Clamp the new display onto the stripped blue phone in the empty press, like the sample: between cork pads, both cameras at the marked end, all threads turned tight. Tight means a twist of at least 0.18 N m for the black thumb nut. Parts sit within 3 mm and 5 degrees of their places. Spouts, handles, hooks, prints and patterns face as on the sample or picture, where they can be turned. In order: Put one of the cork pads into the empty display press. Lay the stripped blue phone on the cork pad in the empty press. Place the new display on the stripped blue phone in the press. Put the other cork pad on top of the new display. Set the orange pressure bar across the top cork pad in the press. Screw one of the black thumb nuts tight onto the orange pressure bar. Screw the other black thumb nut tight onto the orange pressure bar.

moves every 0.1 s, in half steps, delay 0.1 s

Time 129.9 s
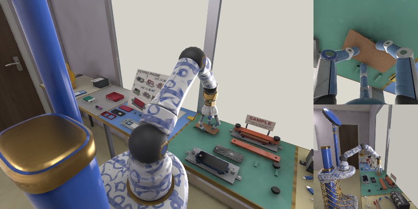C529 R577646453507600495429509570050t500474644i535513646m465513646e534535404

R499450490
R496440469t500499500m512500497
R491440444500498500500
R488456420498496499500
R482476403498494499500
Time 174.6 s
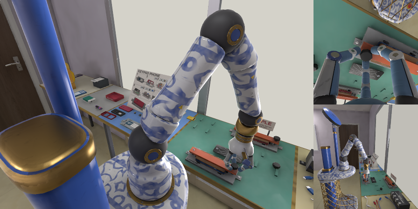C529 R582639374500600500436500576027t500479647i519510647m482511647e540508358

R500500500500608500500t500529482i464481471m534480472
R502498501498606499500
R502498501498608499500i465482472
R501498503500610500500
R502498501500608500500
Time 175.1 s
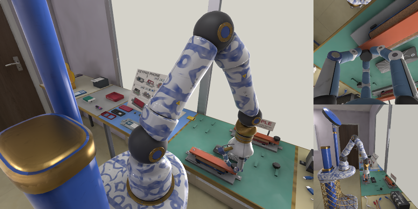C529 R582639374500600500531500595022t500482645i518508645m484510645e538509366

R502498501500608500500
R502496501500610500500e484506535
R503496502501610498500
R503498502499608497500
R504496501500608500500i465483473
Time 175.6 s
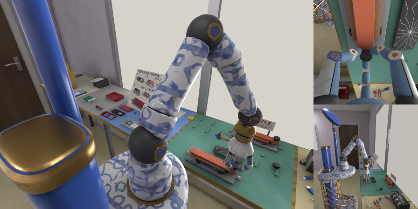C529 R582639374500600500597500524022t500482645i518508645m483510645e535510374

R504496501500608500500
R504496501498608499500
R504496501499608497500
R503496499501608498500
R503496499500608500500e484520542
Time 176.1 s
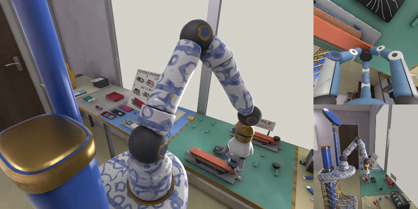C529 R582640374500600500572500431022t500482645i517509645m483510645e531513384

R504496501500608500500
R503496499498608499500
R503496499498608499500
R503496499498610499500
R503496499500610500500
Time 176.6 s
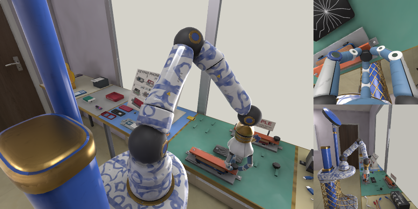C529 R582640374500600500480500402022t500482645i517509645m483510645e528519394

R503496499500608500500
R501496498500608500500e486530536
R501496498500602500500
R500496500500564500500
hold
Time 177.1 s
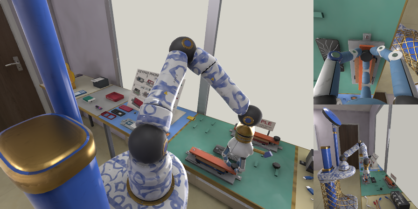C529 R582640374500600500407500464022t500482645i518509645m483511645e525527403

hold
hold
R502496501500492500500t500514493i480490489m519488489
R502496501500484500500t500499500i499500500m501500500
R500496500500476500500i501500500m499500500
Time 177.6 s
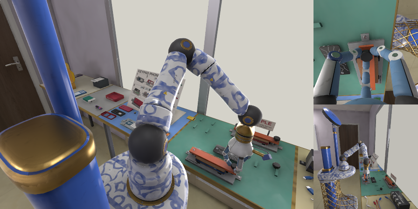C529 R582640374500600500404500472023t500482645i518510646m483511645e525528404

R500496500500470500500t500498500i501500500m499500500
R500498500500454500500t500498499i501500499m499500499
R498500499500438500500t500498500i501500499m499501499
R499500497500418500500t500494501i504501500m496503500
R499500497497402501500t500494501i504502500m495503500
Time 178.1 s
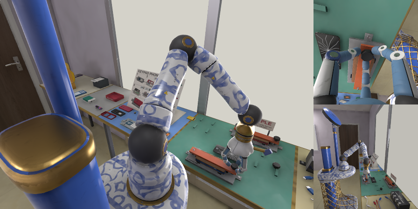C529 R582639374500600500420500440029t500479645i521512646m480512646e525524400

R500500500498396499500t500494501m496502501e509478472
R499500502500396500500
R500500500500394500500
R501498498500394500500m500499500
R500498500499394502500
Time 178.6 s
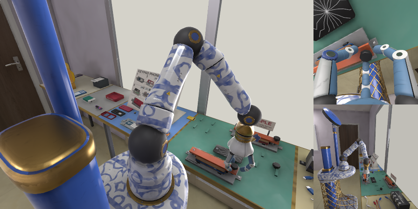C529 R582639374501600500502500400040t500472646i524514646m475515647e528518392

R500500500499396502500
R500500500500396500500
R498500499502396501500
R500498500502394501500
R500500500500394500500e511490472
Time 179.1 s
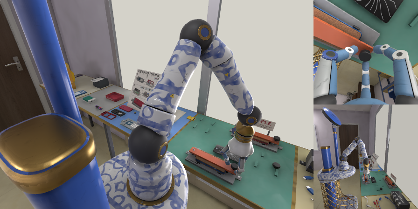C529 R582639374500600500584500446040t500472646i524514646m475514646e532513382

R500500500500396500500
R500500500500396500500
R500498500500396500500
R500498500499394502500
R500500500499394502500
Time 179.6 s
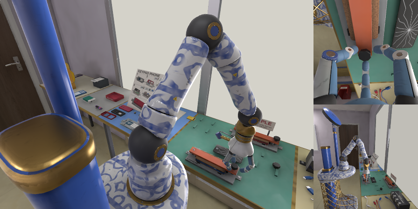C529 R582639374500600500592499540040t500472646i524514646m475514646e535510373

R500500500500396500500
R498500499500396500500
R500500500500396500500
R500500500502396501500
R500500500502394501500
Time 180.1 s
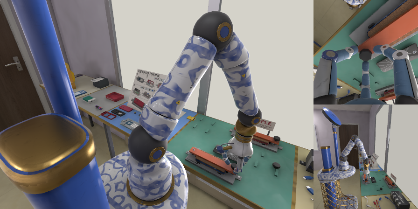C529 R582639374500600500518500598040t500472646i524514646m475514646e538509365

R500500500500396500500e507500478
R500500500500396500500
R499500502500394500500
R500498500500396500500
R500500500500396500500
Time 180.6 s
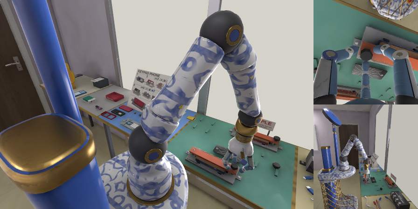C529 R582639374500600500428500569040t500472646i524514646m475514646e541508358

R500500500500396500500
R500500500500394500500
R498500499500404500500
R498500499500440500500
R500500500
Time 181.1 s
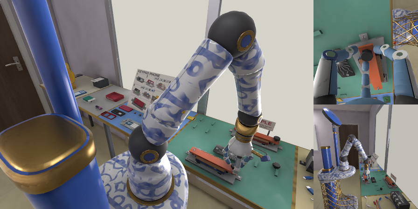C529 R582639374500600500402500480040t500472646i524514646m475514646e544509350

hold
hold
R500500500500504500500t500502500i499499500m502499500
R500500500500508500500t500504500i497498500m504498500
R500500500500522500500t500504500m504498500
